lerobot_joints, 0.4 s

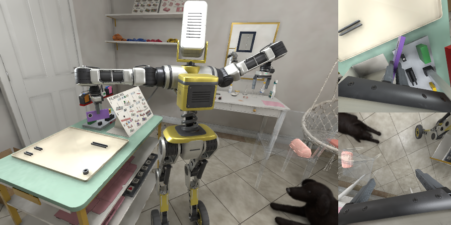R joints 30 129 -54 83 -55 79 143, 192 -649 339, 0 0 -100, 0 100 0, 110. L joints 75 93 -91 92 -90 75 111, 329 546 146, -1 0 -100, 93 37 -1, 8. Torso joints 441. Base. Camera -748 322 560, 90 -24 -37, -25 -97 4
{"right_j1.pos": 29.8, "right_j2.pos": 128.6, "right_j3.pos": -53.8, "right_j4.pos": 83.4, "right_j5.pos": -54.7, "right_j6.pos": 79.0, "right_j7.pos": 143.1, "right_grip.pos": 100, "left_j1.pos": 75.0, "left_j2.pos": 93.1, "left_j3.pos": -90.7, "left_j4.pos": 91.9, "left_j5.pos": -89.5, "left_j6.pos": 74.7, "left_j7.pos": 110.7, "left_grip.pos": 8, "t1.pos": 440.8, "forward.pos": 0.0, "left.pos": 0.0, "turn_left.pos": 0.0}

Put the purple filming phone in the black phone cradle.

{"right_j1.pos": 30.0, "right_j2.pos": 128.5, "right_j3.pos": -54.3, "right_j4.pos": 83.7, "right_j5.pos": -54.8, "right_j6.pos": 78.6, "right_j7.pos": 143.1, "right_grip.pos": 100, "left_j1.pos": 80.9, "left_j2.pos": 75.5, "left_j3.pos": -94.1, "left_j4.pos": 78.2, "left_j5.pos": -89.4, "left_j6.pos": 76.9, "left_j7.pos": 139.9, "left_grip.pos": 0, "t1.pos": 443.8, "forward.pos": 0.0, "left.pos": 0.0, "turn_left.pos": 0.0}
